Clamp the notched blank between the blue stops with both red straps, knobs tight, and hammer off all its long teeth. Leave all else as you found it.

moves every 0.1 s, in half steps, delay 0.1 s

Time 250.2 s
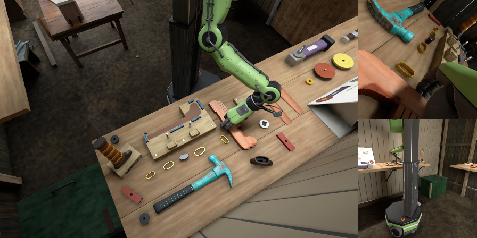C565 R558701340493598516412502452053t515515624i523582625m507583625r490540563e530629391

Rr500500497
Rt503541486i499475495m499475493r500500497
Rt502537490i499480497m500480495r500501497
R502496501t502529493i499485498m500484496r500501497
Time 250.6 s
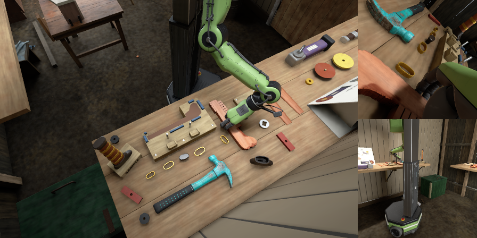C565 R558701340493598516412502452053t515514624i524581625m506581625r490540559e530629391

R502480501499498502500t501522496i499488499m500487498
R498458499498498504500t500519497i500490499m500489498r500501498
R492432498496494507500t500518497i500491499
R484412501495486509500t501521497i499489499m499488498r500502499
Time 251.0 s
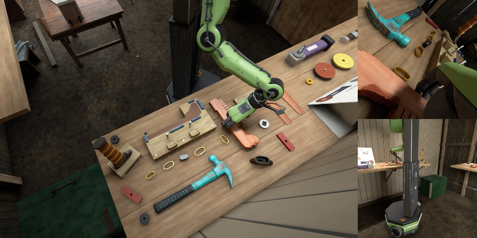C565 R557694340490598514413499450054t515513624i524581625m507582625r490542556e527628390

R465408502494468511500t502530494i499485498m499484496
R447414506497450514500t503540489i498480497m499479494
R443422513499440515500t503543487i498479496m499478493
R449428516501438516500m499478494
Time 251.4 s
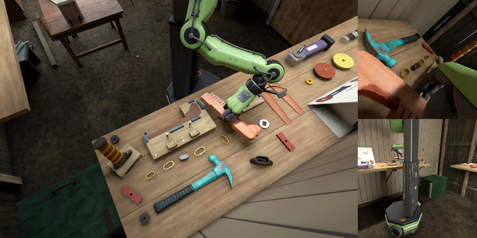C565 R548675341478597506434490425053t515513624i524581625m506581625r490544555e508621388

R447446506499440520500t503541487m499479494
R445464489498440521500t503538490i499481497m500480495
R436480476500444525500t502533492i499484498m500483496
R433488469501448528500t501529494i499486498m500486497
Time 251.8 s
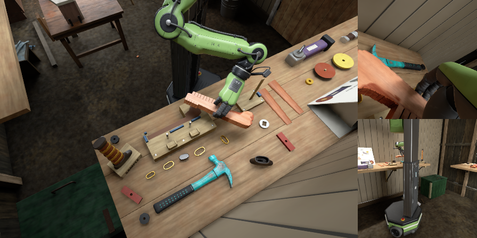C565 R535667339463593493474482405053t515513624i524581625m506581625r490544555e490605382

R441492474502460526500t501524496i499489499m500488498
R458494480503472520500t500520497i499490499m500489498
R480496492501484512500t500519497i500491499m500490498
Rt501522497i500490499m499489498
